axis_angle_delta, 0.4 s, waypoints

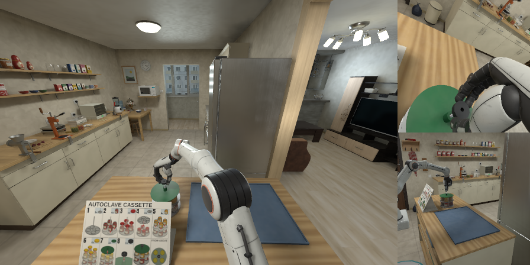R 699 374 227, 0 0 -100, 44 90 0, 29, tips 22 40 176, 34 91 178, 9 91 177, -15 61 80, -31 59 72. Base. Camera 35 158 819, 93 0 -37, 0 -100 0

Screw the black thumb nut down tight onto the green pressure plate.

position: 0.0 -0.1 -1.0; rotation: 0.57 -0.52 -0.63 0.8; gripper: 1.3; thumb: 0.1 1.1 -0.2; index: -0.1 -0.7 -0.2; middle: 0.0 -0.4 -0.2; ring: 0.0 0.0 0.0; little: 0.1 0.0 0.0
base: 0.0 0.0 0.0
